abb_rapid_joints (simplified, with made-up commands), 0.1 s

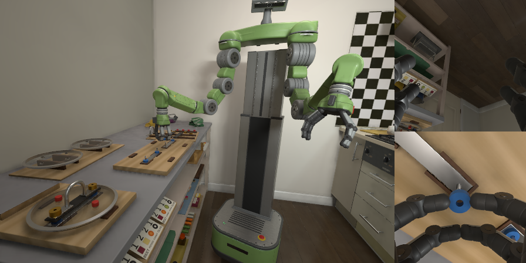R joints 27 11 19 80 124 142 34, 478 -399 64, 0 0 -100, 44 90 0, 18, tips 18 -17 131, 18 17 131, -18 6 130, -18 -6 130. L joints 25 1 40 90 130 156 -16, 519 331 198, 31 -13 -94, 39 92 0, 96, tips 18 56 147, 18 -56 147, -18 -56 147, -18 56 147. Torso joints 772. Base. Camera 1255 269 344, -85 -49 -22, -50 86 3
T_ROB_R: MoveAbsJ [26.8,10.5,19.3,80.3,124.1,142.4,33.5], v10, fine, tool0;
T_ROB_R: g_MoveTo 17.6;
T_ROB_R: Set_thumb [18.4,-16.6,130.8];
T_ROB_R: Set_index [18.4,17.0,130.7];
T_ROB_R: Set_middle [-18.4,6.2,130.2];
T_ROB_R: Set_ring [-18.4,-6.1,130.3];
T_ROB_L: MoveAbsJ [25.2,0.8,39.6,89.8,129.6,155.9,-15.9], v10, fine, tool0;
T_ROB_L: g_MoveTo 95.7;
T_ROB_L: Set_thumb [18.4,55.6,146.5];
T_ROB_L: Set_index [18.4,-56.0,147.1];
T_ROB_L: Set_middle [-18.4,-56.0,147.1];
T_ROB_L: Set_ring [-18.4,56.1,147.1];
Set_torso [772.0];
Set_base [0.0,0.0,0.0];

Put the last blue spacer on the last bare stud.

T_ROB_R: MoveAbsJ [26.9,10.2,18.5,81.1,125.4,140.6,34.8], v40, fine, tool0;
T_ROB_R: g_MoveTo 2.5;
T_ROB_R: Set_thumb [18.4,-12.9,128.9];
T_ROB_R: Set_index [18.4,12.3,129.0];
T_ROB_R: Set_middle [-18.4,3.0,128.6];
T_ROB_R: Set_ring [-18.4,-2.8,128.7];
T_ROB_L: MoveAbsJ [25.1,0.9,39.6,89.8,129.7,155.8,-15.9], v10, fine, tool0;
T_ROB_L: g_MoveTo 96.6;
T_ROB_L: Set_thumb [18.4,55.7,146.8];
T_ROB_L: Set_index [18.4,-56.9,147.0];
T_ROB_L: Set_middle [-18.4,-56.9,147.0];
T_ROB_L: Set_ring [-18.4,56.9,147.0];
